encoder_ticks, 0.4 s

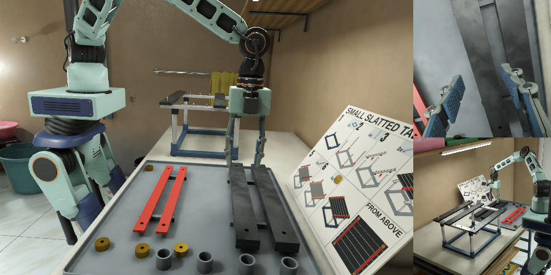R joints 53 58 43 79 -41 59 -91, 557 -271 129, 0 0 -100, 100 -1 0, 58. Torso joints 418. Base. Camera 474 -890 362, -2 96 -28, 100 4 5
2646,2704,2534,2946,1577,2723,1007,58,418,0,0,2048

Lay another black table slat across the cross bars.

2636,2741,2526,2943,1543,2702,1029,59,417,0,0,2048
